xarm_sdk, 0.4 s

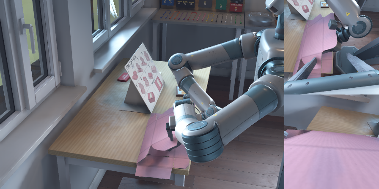R 470 22 20, 72 -1 -70, -1 -100 0, 90. L 385 131 132, -4 -57 -82, -98 -13 15, 128. Base. Camera 286 1499 1000, 19 -88 -44, -98 -22 0
right.set_servo_cartesian([470.2, 21.8, 19.6, -180.0, -45.8, -0.7])
right.set_gripper_position(598)
left.set_servo_cartesian([385.2, 131.3, 131.9, 170.0, -33.5, -76.6])
left.set_gripper_position(850)
base.move(0.0, 0.0, 0.0)

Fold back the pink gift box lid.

right.set_servo_cartesian([470.1, 20.8, 12.9, -180.0, -44.9, -0.8])
left.set_servo_cartesian([419.4, 125.7, 174.9, 169.6, -33.4, -71.8])
base.move(-0.1, 0.0, 0.0)
